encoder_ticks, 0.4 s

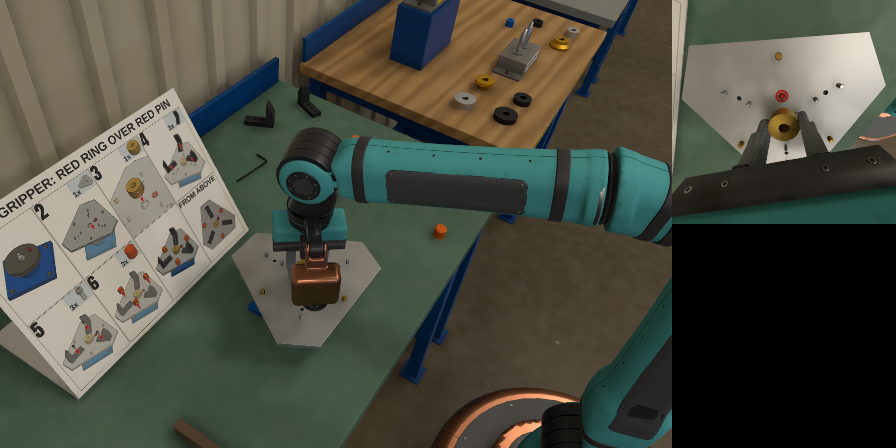R joints -39 -3 105 0 78 -113, 496 356 91, 0 0 -100, -47 -88 0, 37. Base. Camera 4 715 832, 54 -45 -72, -57 -82 8
1600,2015,3241,2047,2937,767,37,0,0,2048

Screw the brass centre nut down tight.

1599,2015,3242,2044,2935,1432,0,0,0,2048
